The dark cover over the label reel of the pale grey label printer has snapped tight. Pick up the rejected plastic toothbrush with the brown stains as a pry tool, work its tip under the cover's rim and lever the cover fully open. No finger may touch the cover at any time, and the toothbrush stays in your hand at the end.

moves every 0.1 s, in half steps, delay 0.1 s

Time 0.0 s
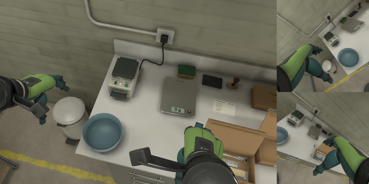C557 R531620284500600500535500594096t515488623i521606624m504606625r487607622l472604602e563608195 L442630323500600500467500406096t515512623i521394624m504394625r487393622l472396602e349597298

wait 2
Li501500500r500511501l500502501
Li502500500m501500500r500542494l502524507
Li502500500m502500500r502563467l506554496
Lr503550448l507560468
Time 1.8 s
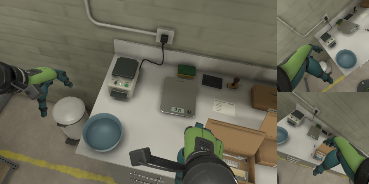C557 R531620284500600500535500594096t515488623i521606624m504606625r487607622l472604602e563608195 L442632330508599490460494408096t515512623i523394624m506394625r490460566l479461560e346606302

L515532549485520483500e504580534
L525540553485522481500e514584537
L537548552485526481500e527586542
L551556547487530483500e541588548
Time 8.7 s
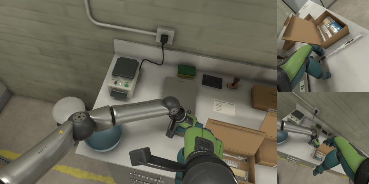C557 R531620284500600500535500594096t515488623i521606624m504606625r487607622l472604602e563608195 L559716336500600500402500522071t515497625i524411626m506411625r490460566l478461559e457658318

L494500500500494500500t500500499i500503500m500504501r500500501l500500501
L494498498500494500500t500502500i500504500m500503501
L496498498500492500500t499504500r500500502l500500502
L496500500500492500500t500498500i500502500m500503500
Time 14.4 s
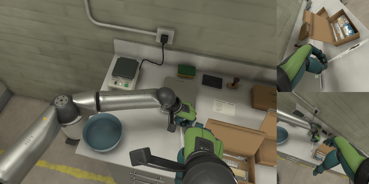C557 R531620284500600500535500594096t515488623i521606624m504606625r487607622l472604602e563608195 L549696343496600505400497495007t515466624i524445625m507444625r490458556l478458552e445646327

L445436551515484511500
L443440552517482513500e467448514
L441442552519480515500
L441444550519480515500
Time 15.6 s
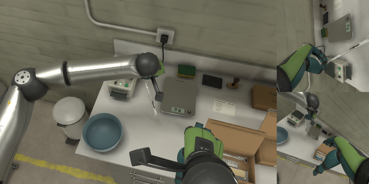C557 R531620284500600500535500594096t515488623i521606624m504606625r487607622l472604602e563608195 L509659376455583534419479445007t515466624i524445625m507444625r490458556l478458551e428620331

L450466541523476517500
L452470539521478517500
L454472539521478517500e506480494
L454476541521478519500
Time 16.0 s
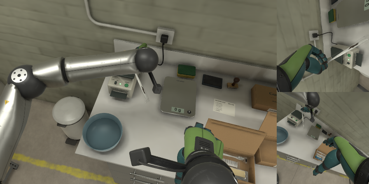C557 R531620284500600500535500594096t515488623i521606624m504606625r487607622l472604602e563608195 L497652385439570537433480428007t516466624i524445625m506444624r490457556l478459551e427616331

L456478541521478517500
L455484545521476517500
L453488549523476517500
L455494553523478517500
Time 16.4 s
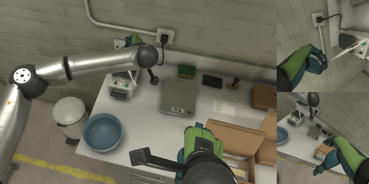C557 R531620284500600500535500594096t515488623i521606624m504606625r487607622l472604602e563608195 L486647394424556534450485414007t516466624i524445625m506444624r490457556l478459551e430614330

L452500561521480517500e520510497
L446508569519480515500e520516499
L447518577515486509500e514524501
L451528577508494506500
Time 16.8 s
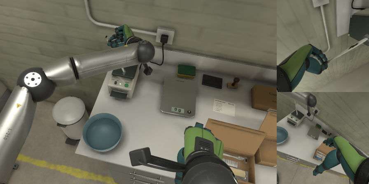C557 R531620284500600500535500594096t515488623i521606624m504606625r487607622l472604602e563608195 L474647408414542529466494406007t516466624i524445625m506444624r490457556l478459551e434617329

L463526556t502482494i497510496
L478520533500500500500
L491510517
hold
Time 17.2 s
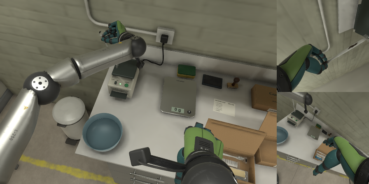C557 R531620284500600500535500594096t515488623i521606624m504606625r487607622l472604602e563608195 L467651419412540527468495405007t516466624i524445625m506445624r490457556l478459551e435622330

hold
hold
hold
L498502500498502502500
L494504500496502502500
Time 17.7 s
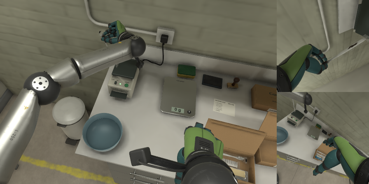C557 R531620284500600500535500594096t515488623i521606624m504606625r487607622l472604602e563608195 L467652419413539528468495406007t516466624i524445625m506445624r490457556l478459551e435622330

L494506500496502502500
L494504498496502500500
L494504498496502500500
L494504500496502502500
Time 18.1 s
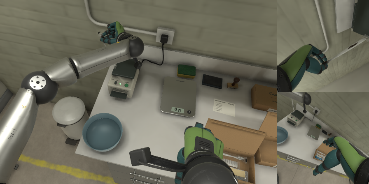C557 R531620284500600500535500594096t515488623i521606624m504606625r487607622l472604602e563608195 L465653419413539528466492406007t516466624i524445625m506445624r490457556l478459551e433622331

L498508500496502502500
L500510500
L500510500
L500500500
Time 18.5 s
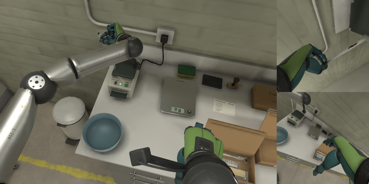C557 R531620284500600500535500594096t515488623i521606624m504606625r487607622l472604602e563608195 L465654419412539529465490407007t516466624i523445625m506445624r490457556l478459551e432623331

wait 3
Lt501482494
hold
hold
L500498500
L500496500
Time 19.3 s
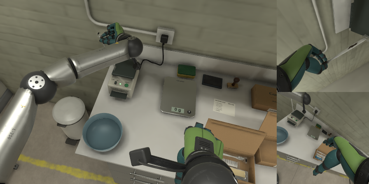C557 R531620284500600500535500594096t515488623i521606624m504606625r487607622l472604602e563608195 L465654419412539528465490407007t516466624i523445625m506445624r490457556l478459551e432623331

L500494500
hold
hold
L488500503502498500500
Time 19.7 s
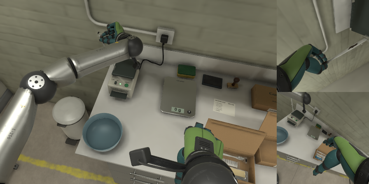C557 R531620284500600500535500594096t515488623i521606624m504606625r487607622l472604602e563608195 L465653419412539528465490407007t516466624i523445625m506445624r490457556l478459551e432622331

L476500505502498498500
L474502506
L482504505
L494508502
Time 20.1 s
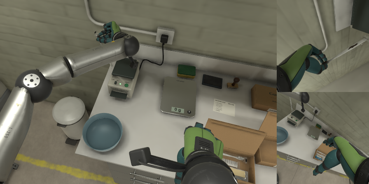C557 R531620284500600500535500594096t515488623i521606624m504606625r487607622l472604602e563608195 L461653420413540528466491406007t516466624i523445625m506445624r490457556l478459551e429622332

L504512500
L516508495
L524500495
L518498495
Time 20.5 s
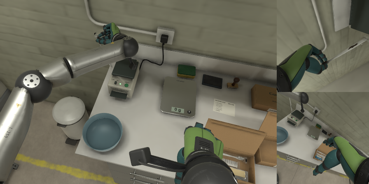C557 R531620284500600500535500594096t515488623i521606624m504606625r487607622l472604602e563608195 L461655419413539528466491406007t516466624i523445625m506445624r490457556l478459551e429623332

L506500498
hold
hold
hold
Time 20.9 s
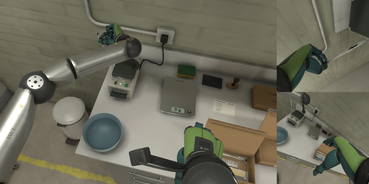C557 R531620284500600500535500594096t515488623i521606624m504606625r487607622l472604602e563608195 L464655419412539528466491406007t515466624i523445625m506445624r490457556l478459551e431623331

L500502502
L500504502
L500504500
L500504500
L500504500
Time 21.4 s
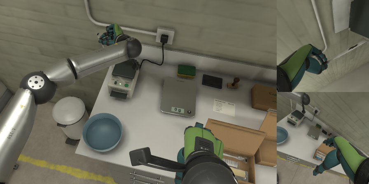C557 R531620284500600500535500594096t515488623i521606624m504606625r487607622l472604602e563608195 L464655419412539528466491406007t515466624i523445625m506445624r490457556l478459551e431624331

L502506500
L502506500
L500506500
L500500500
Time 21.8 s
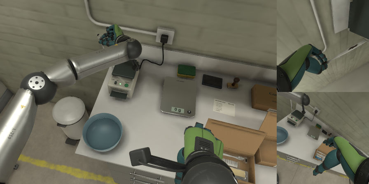C557 R531620284500600500535500594096t515488623i521606624m504606625r487607622l472604602e563608195 L464656419412539528466491406007t515466624i523445625m506445624r490457556l478459551e432624331

hold
hold
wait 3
L498502500500500498500
L480506503497498486500
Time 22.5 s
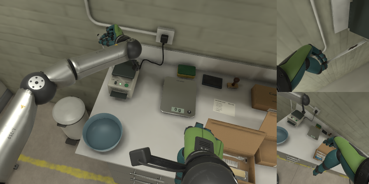C557 R531620284500600500535500594096t515488623i521606624m504606625r487607622l472604602e563608195 L464656419412539528466491406007t515466624i523445625m506445624r490457556l478459551e431624331

L462512506494498474500
L454518509492498470500
L458520509492498470500
L476514505495498480500
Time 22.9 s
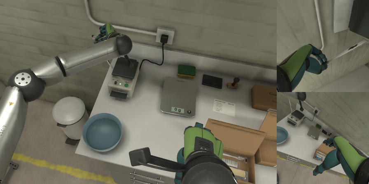C557 R531620284500600500535500594096t515488623i521606624m504606625r487607622l472604602e563608195 L457659420419553526466493406007t515467624i523445625m506445624r490457556l478459551e421624333

hold
hold
hold
L482514503495498486500
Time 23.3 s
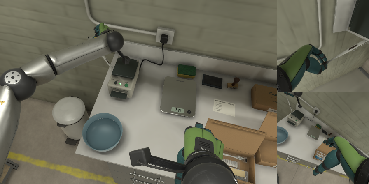C557 R531620284500600500535500594096t515488623i521606624m504606625r487607622l472604602e563608195 L454661421424560524466494406007t514467624i523445625m506445624r490457556l478459551e416624334

L464522506492498474500
L456528509492498468500
L464528506492498470500
L480518503495498482500
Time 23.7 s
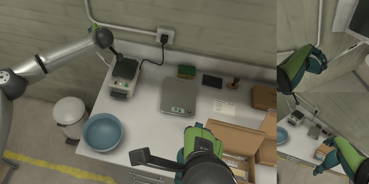C557 R531620284500600500535500594096t515488623i521606624m504606625r487607622l472604602e563608195 L448665422434572520467496406007t514467624i523445625m506445624r490457556l478459551e407625334

hold
hold
Lt504481494
L500504500498500498500
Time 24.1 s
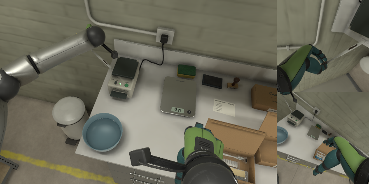C557 R531620284500600500535500594096t515488623i521606624m504606625r487607622l472604602e563608195 L445667422440578518467497406007t514467624i523445625m506445624r490457556l478459551e402626334

L486516499497498486500
L472530504494498474500
L468536506492498470500
L472536502492496470500
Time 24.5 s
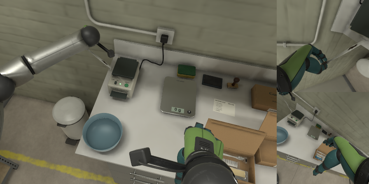C557 R531620284500600500535500594096t515488623i521606624m504606625r487607622l472604602e563608195 L442670423448584516468498405007t514467625i523445625m506445624r490457556l478459551e397628334

L484526499495498480500
L496510500
hold
hold
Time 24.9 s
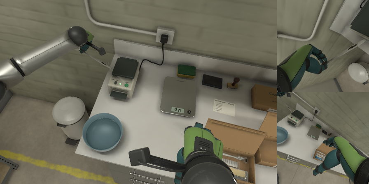C557 R531620284500600500535500594096t515488623i521606624m504606625r487607622l472604602e563608195 L438675423460591512470499405007t515467625i523445625m506445624r490457556l478459551e390631333

L494518498497498488500
L484534499495498476500e467508492
L480544501492498470500
L486538499494498472500
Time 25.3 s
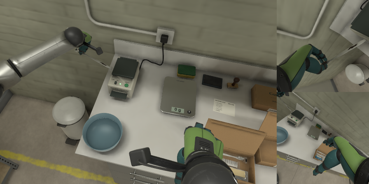C557 R531620284500600500535500594096t515488623i521606624m504606625r487607622l472604602e563608195 L436679423468594510471500404007t514467625i523445625m506445624r490457556l478459551e387631332

L494524496497498482500
hold
hold
hold
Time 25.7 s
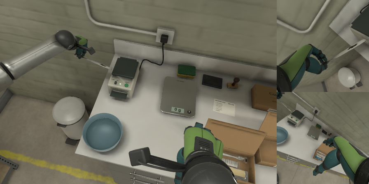C557 R531620284500600500535500594096t515488623i521606624m504606625r487607622l472604602e563608195 L434684423480598506473501404007t514467625i523445625m506445624r490457556l478459551e382634331

L500518498497500488500
L494536496495498476500
L490546499494498470500
L492542498494498472500
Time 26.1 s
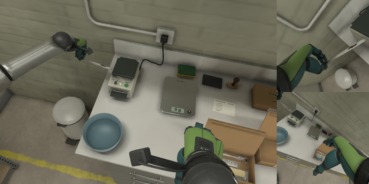C557 R531620284500600500535500594096t515488623i521606624m504606625r487607622l472604602e563608195 L433688422489599504474501404007t515466625i523445625m506445624r490457556l478459551e379635330

L498526496497498482500t505481493
hold
hold
L502498500
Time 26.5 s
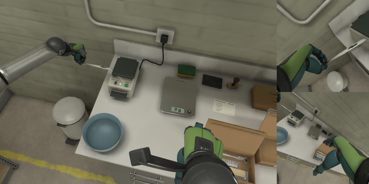C557 R531620284500600500535500594096t515488623i521606624m504606625r487607622l472604602e563608195 L432694422502600501475502403007t515466624i523445625m506445624r490457556l478459551e375638329

hold
hold
L502500500
L504500500
L506500500
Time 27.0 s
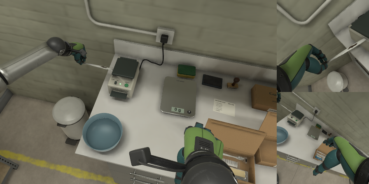C557 R531620284500600500535500594096t515488623i521606624m504606625r487607622l472604602e563608195 L433694422502600502475502403007t515466624i523445625m506445624r490457556l478459551e375637329

L506500498
L508500498
L510500497
L508500500
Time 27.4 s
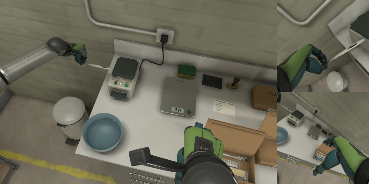C557 R531620284500600500535500594096t515488623i521606624m504606625r487607622l472604602e563608195 L433694421502600502475502403007t515466624i523445625m506445624r490457556l478459551e376638329

hold
L506500498
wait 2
L504516502497502488500
L502530502495502478500
L500534500494500474500
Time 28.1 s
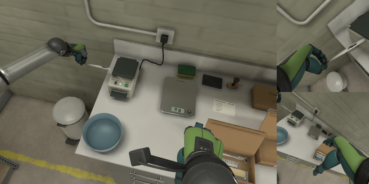C557 R531620284500600500535500594096t515488623i521606624m504606625r487607622l472604602e563608195 L433696422505600501475502403007t515466624i523445625m506445624r490457556l478459551e376638329

L502534500494500474500
L504534498494500474500
L500532498495498476500
L496516500497498486500
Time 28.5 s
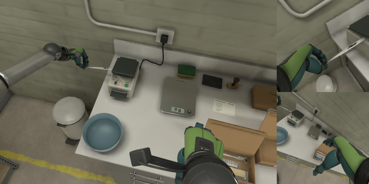C557 R531620284500600500535500594096t515488623i521606624m504606625r487607622l472604602e563608195 L435703421524597496475502403007t516466624i523445625m506445624r490457556l478459551e374642328

R500500500
hold
Lt503481494
hold
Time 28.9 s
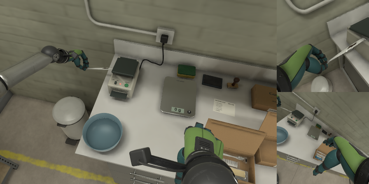C557 R531620284500600500535500594096t515488623i521606624m504606625r487607622l472604602e563608195 L435705421530595495476503403007t516466624i523445625m506445624r490457556l478459551e374643327

L508504492498496496500
L519502485496494494500
L537498484496496492500
L553492485497498490500e512494505
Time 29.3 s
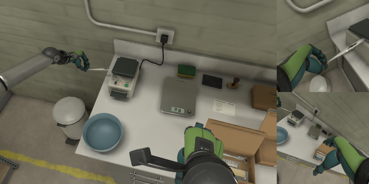C557 R531620284500600500535500594096t515488623i521606624m504606625r487607622l472604602e563608195 L436705420532595495478502402007t516466625i523445625m506445624r490457556l478459551e373643327

L557486487500500492500
L555480487
L547468487501500510500
L541452487503500522500
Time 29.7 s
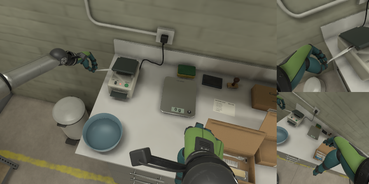C557 R531620284500600500535500594096t515488623i521606624m504606625r487607622l472604602e563608195 L448702417537593494479502402007t516466625i523445625m506445624r490457556l478459551e376642329

L535448490508500528500
L534452492510500529500
L542460493512500525500
L546466493515500519500
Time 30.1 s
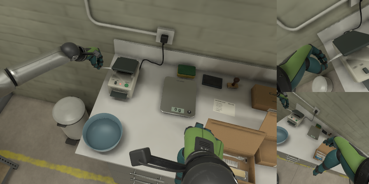C557 R531620284500600500535500594096t515488623i521606624m504606625r487607622l472604602e563608195 L456692415518598498479502402007t516466625i523445625m506445623r490457556l478459551e382637331

L532464498523500509500
L514458507530500498500e486486497
L505456514532500494500
L505460518532500492500t502481493m500506497
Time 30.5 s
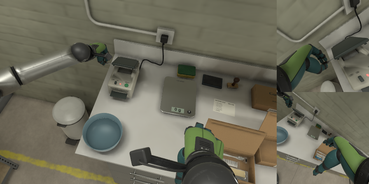C557 R531620284500600500535500594096t515488623i521606624m504606625r487607622l472604602e563608195 L462684415511598515479517404007t516467625i523445625m506445623r490457556l478459551e384634332

L505470524531500490500
L502472528534500492500
L500478532534500492500
L502482536532500492500i498509496m499509496
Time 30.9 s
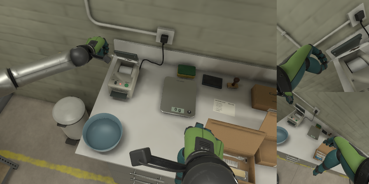C557 R531620284500600500535500594096t515488623i521606624m504606625r487607622l472604602e563608195 L463676421516591539480541411007t514466624i523445625m507444624r490457556l478459551e381635331

L502490538532500492500
L502494540534500492500
L503500542534500492500t505481493i499508497
L504506538532500492500
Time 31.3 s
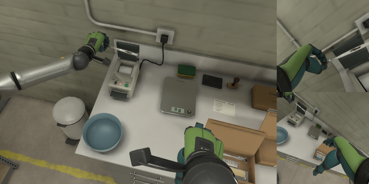C557 R531620284500600500535500594096t515488623i521606624m504606625r487607622l472604602e563608195 L464672430520578560483563424007t514466624i523446625m507444624r490457556l478459551e382639331

L506508528524500493500
L505506520516500495500
hold
L502502506504500500500
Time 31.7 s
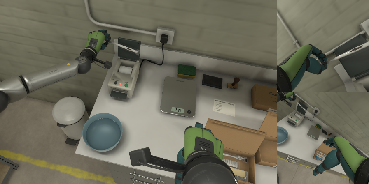C557 R531620284500600500535500594096t515488623i521606624m504606625r487607622l472604602e563608195 L465673437524565573486576437007t514467624i524447625m507444625r490457556l478459551e386645332

Lt506480494i498506498m498510495
hold
L500500498
L493496484
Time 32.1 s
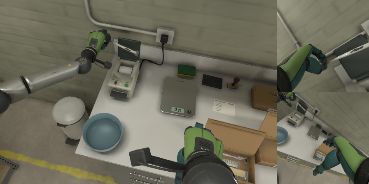C557 R531620284500600500535500594096t515488623i521606624m504606625r487607622l472604602e563608195 L465673438525563574486577438007t514467625i524447625m506444625r490457556l478459551e387645332

L486490469e469484492
L481484455t506480493
L479480449
L479482453t503480493i498510496m500507496
